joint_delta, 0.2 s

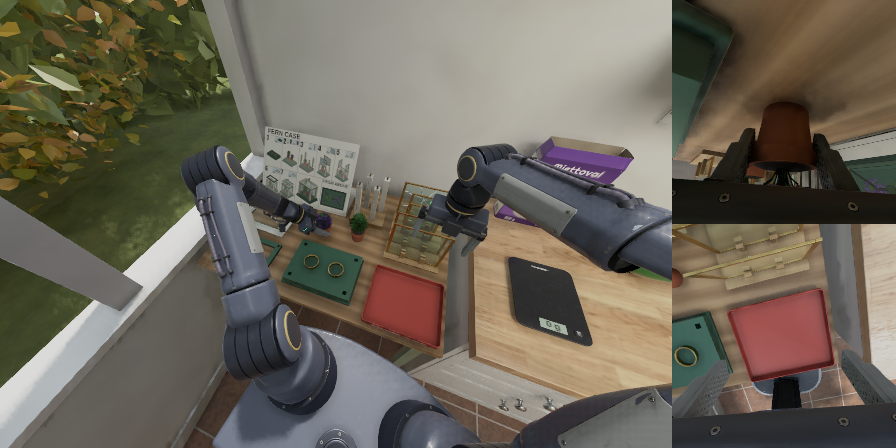R joints -27 30 6 87 -20 76 40, 444 -34 283, 0 0 -100, 0 -100 0, 110. L joints 40 45 2 93 46 41 -130, 510 347 34, 44 -55 -71, 78 62 0, 55. Torso joints 531. Base. Camera 40 38 740, 56 30 -77, 48 -88 0

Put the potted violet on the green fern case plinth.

R500500500501500500500500 L495485498506496505511491
